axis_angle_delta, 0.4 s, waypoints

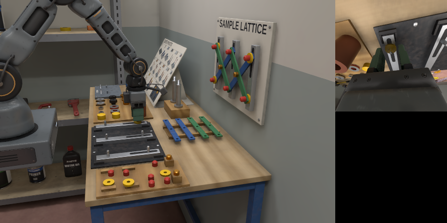R 474 89 50, 0 0 -100, -5 -100 0, 36. Base. Camera 298 -921 440, 26 90 -34, 96 -28 0

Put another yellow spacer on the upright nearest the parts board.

position: -1.9 -7.7 2.5; rotation: 0.16 0.98 -0.13 0.1
base: 0.0 0.0 0.0
